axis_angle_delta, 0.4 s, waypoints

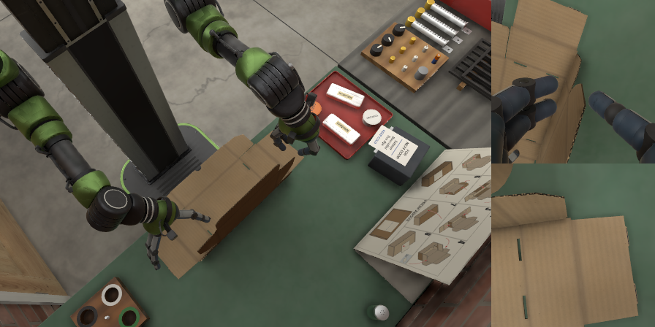R 444 -169 69, 45 -4 -89, -3 -100 3, 126, tips 0 -85 140, 12 84 140, -12 84 140. L 496 179 201, -3 0 -100, 96 27 -3, 27, tips 0 23 145, 12 -22 147, -12 -22 146. Base. Camera 702 -137 989, -30 24 -92, 69 72 -4

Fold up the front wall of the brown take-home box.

right position: 0.9 4.7 -1.7; rotation: 0.42 -0.90 0.14 0.9; index: 0.0 0.0 0.1; middle: 0.0 0.0 0.1
left position: 0.1 3.8 1.2; rotation: 0.05 -0.05 1.00 7.5; gripper: 2.8; thumb: 0.0 0.0 0.0; index: 0.0 0.0 0.0; middle: 0.0 0.0 0.0
base: 0.0 0.0 0.0
